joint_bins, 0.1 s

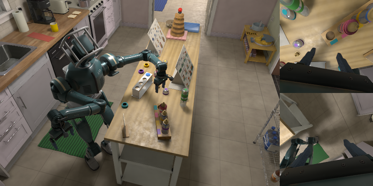R joints 85 -23 62 115 82 115 78, 350 -395 254, 0 -1 -100, 16 -99 1, 110. L joints 83 73 -69 103 -89 104 -150, 422 395 207, 1 0 -100, 2 -100 0, 70. Torso joints 371. Base. Camera 1182 -608 1297, -52 53 -67, 72 70 0

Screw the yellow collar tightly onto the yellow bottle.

128 128 128 128 128 128 128 255 124 144 129 136 131 123 133 162 128 128 128 128
